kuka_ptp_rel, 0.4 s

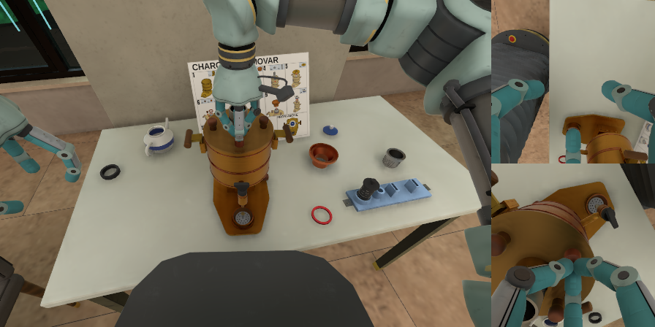R joints 109 12 -91 89 -109 114 98, 474 8 267, 0 0 -100, -54 84 0, 2, tips 0 -8 146, 8 5 146, -8 5 146. L joints 123 67 -88 129 -109 134 63, 314 309 309, 0 0 -100, 70 72 0, 68, tips 0 42 146, 36 -21 146, -36 -21 147. Torso joints 258. Base. Camera 104 1 572, 67 -1 -74, -2 -100 0

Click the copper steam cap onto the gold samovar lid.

R: PTP_REL {A1 -1.64, A2 0.18, A3 -0.36, A4 0.92, A5 -0.86, A6 -1.27, A7 1.19}
R: GRIP(3.3)
L: PTP_REL {A1 -0.08, A2 -0.09, A3 -0.11, A4 -0.19, A5 -0.09, A6 -0.05, A7 -0.11}
L: GRIP(68.2)
